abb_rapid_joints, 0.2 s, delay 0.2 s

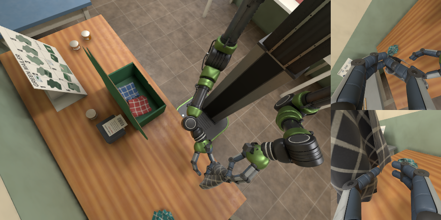R joints -31 8 67 90 -61 -7, 515 205 181, 61 77 -17, 79 -62 0, 25, tips 0 -21 145, 12 21 147, -12 21 146. L joints 8 -13 142 24 -103 31, 490 228 361, 87 7 -50, -36 -61 -71, 0, tips 0 5 142, 12 -6 145, -12 -7 145. Torso joints 748. Base. Camera 705 8 934, -28 -19 -94, -79 60 12
T_ROB_R: MoveAbsJ [-30.6,7.9,67.3,89.5,-60.8,-6.5], vmax, fine, tool0;
T_ROB_R: g_MoveTo 25.0;
T_ROB_R: Set_thumb [0.0,-21.1,145.1];
T_ROB_R: Set_index [11.5,21.2,146.8];
T_ROB_R: Set_middle [-11.5,20.8,146.3];
T_ROB_L: MoveAbsJ [8.0,-12.9,142.1,23.9,-103.3,31.0], vmax, fine, tool0;
T_ROB_L: g_MoveTo 0.0;
T_ROB_L: Set_thumb [0.0,4.9,142.3];
T_ROB_L: Set_index [11.5,-5.6,144.7];
T_ROB_L: Set_middle [-11.5,-7.1,145.0];
Set_torso [747.8];
Set_base [0.0,0.0,0.0];

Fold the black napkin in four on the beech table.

T_ROB_R: MoveAbsJ [-30.6,8.3,66.9,89.5,-60.7,-6.5], vmax, fine, tool0;
T_ROB_R: g_MoveTo 25.5;
T_ROB_R: Set_thumb [0.0,-22.0,145.1];
T_ROB_R: Set_index [11.5,20.6,146.8];
T_ROB_R: Set_middle [-11.5,20.2,146.3];
T_ROB_L: Set_thumb [0.0,-4.0,138.1];
T_ROB_L: Set_index [11.5,1.5,141.6];
T_ROB_L: Set_middle [-11.5,1.9,141.0];
Set_base [0.1,-0.1,0.0];
